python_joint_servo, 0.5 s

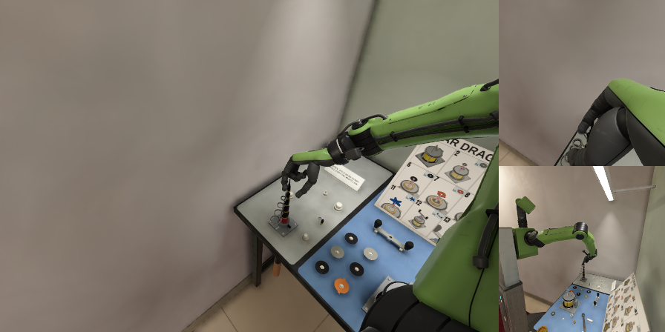R joints -41 112 98 33 115, 441 -351 199, -18 47 -86, 92 40 3, 13, tips 15 28 124, 15 68 126, 7 44 75, -10 40 66. Torso joints 733. Base. Head -27 44. Camera 119 -63 694, 64 -32 -70, -46 -89 -2
arm.servo_j([-0.719, 1.953, 1.705, 0.578, 2.005])
arm.gripper.move(0.013)
arm.move_thumb(0.015, 0.028, 0.124)
arm.move_index(0.015, 0.068, 0.126)
arm.move_middle(0.007, 0.044, 0.075)
arm.move_ring(-0.010, 0.040, 0.066)
torso.move(0.733)
base.move(0.000, 0.000, 0.000)
head.move(-0.479, 0.766)

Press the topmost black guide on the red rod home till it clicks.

arm.servo_j([-0.730, 1.949, 1.696, 0.580, 1.998])
arm.gripper.move(0.016)
arm.move_thumb(0.015, 0.028, 0.125)
arm.move_index(0.010, 0.072, 0.126)
arm.move_middle(0.007, 0.043, 0.074)
torso.move(0.732)
